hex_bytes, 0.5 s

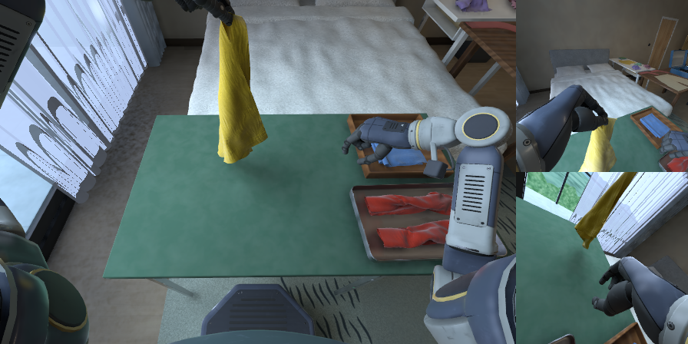R 241 457 357, -20 97 14, -79 -24 56, 16, tips 15 25 124, 15 69 126, 7 43 74, -10 40 66, -22 39 59. L -52 169 426, 68 72 10, -9 22 -97, 0, tips 13 -42 125, 17 -53 126, 6 -45 63, -10 -43 56, -22 -42 51. Base. Head 0 57. Camera 1459, 0 83 56, 100 0 0

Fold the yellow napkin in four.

7D881180D800800800D5A8008008008008008008008008008008008008008008008017F47F0800800800FFF800800800800800800800800800800800800800800800800800800800800
